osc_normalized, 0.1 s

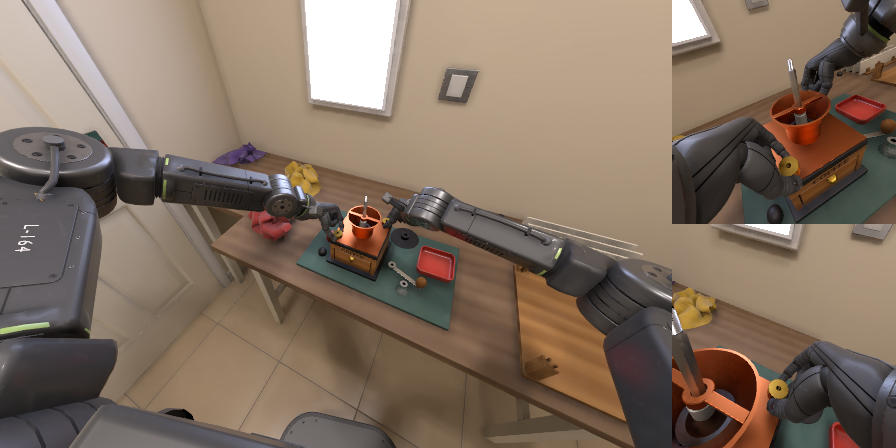R 611 -49 130, 11 42 -90, 97 -25 0, 13, tips 12 21 104, 13 56 105, 5 36 62, -8 34 55, -18 33 50. L 542 83 130, -16 -40 -90, -93 36 0, 14, tips 13 -19 105, 13 -55 106, 5 -36 62, -8 -34 56, -18 -32 50. Base. Camera 135 15 572, 70 13 -70, 18 -98 0

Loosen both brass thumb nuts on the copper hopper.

[0.002, -0.001, -0.001, 0.005, 0.002, 0.120, 0.72, -0.001, 0.011, 0.000, 0.000, 0.000, 0.000, 0.000, 0.000, 0.000, 0.000, 0.000, 0.000, 0.000, 0.000, 0.000, -0.003, 0.001, -0.003, 0.006, 0.001, 0.112, 1.00, 0.003, -0.038, -0.009, 0.006, 0.033, -0.011, 0.001, 0.002, -0.010, 0.000, -0.002, -0.011, 0.002, -0.006, -0.006, 0.000, 0.000, 0.000]
